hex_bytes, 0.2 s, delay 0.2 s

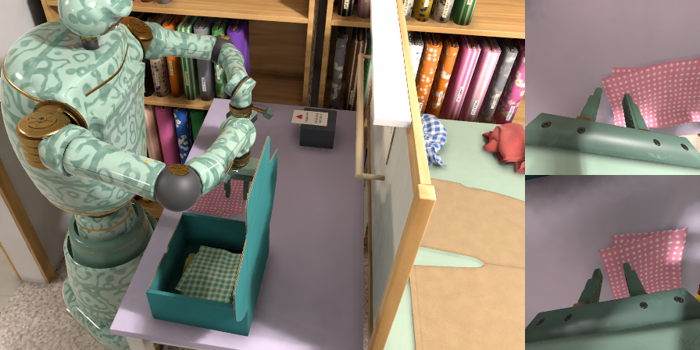R -70 897 934, -4 100 1, -99 -4 14, 38. L -60 893 1143, 1 100 -4, -48 -3 -88, 38. Base. Camera 944, 0 66 75, 100 0 0

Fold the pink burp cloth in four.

7F77F383F800800800A817F67F78407EE80E6C6A82800800800
